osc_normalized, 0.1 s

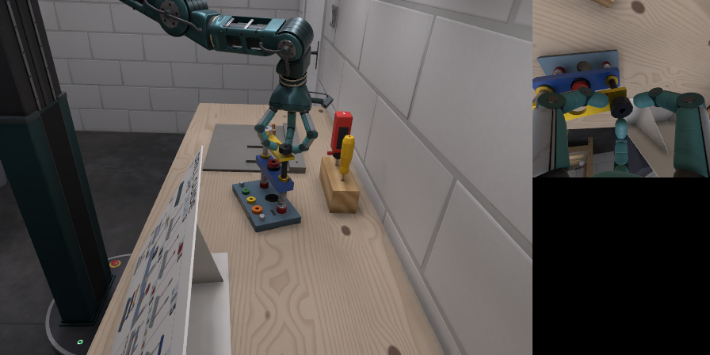R 589 -278 189, -8 -29 -95, -24 -92 30, 40, tips 0 -29 136, 24 14 136, -24 14 136. Base. Camera 500 -1008 547, 6 86 -51, 100 -4 4

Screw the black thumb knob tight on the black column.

[0.003, 0.000, -0.005, -0.009, -0.001, 0.351, 0.46, 0.000, 0.000, 0.000, 0.000, 0.000, 0.000, 0.000, 0.000, 0.000, 0.000, 0.000, 0.000]
